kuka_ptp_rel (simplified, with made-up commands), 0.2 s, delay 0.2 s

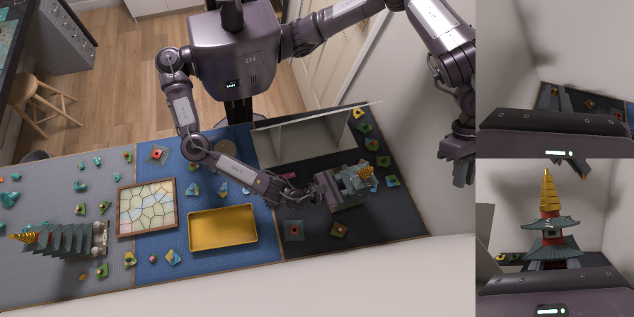R joints 73 0 -90 53 -1 41 -107, 569 282 157, -7 100 1, 100 7 0, 35. L joints -24 135 25 79 -47 21 -52, 660 444 326, 67 7 -74, 11 -99 0, 13. Torso joints 592. Base. Camera 713 -84 897, -39 1 -92, 21 97 -8

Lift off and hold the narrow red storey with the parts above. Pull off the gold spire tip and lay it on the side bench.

R: PTP_REL {A1 0.62, A2 0.50, A3 0.29, A4 1.08, A5 -0.30, A6 -0.56, A7 0.41}
R: GRIP(0.0)
L: PTP_REL {A1 0.17, A2 -0.05, A3 0.00, A4 0.18, A5 -0.08, A6 -0.08, A7 0.02}
L: GRIP(0.0)
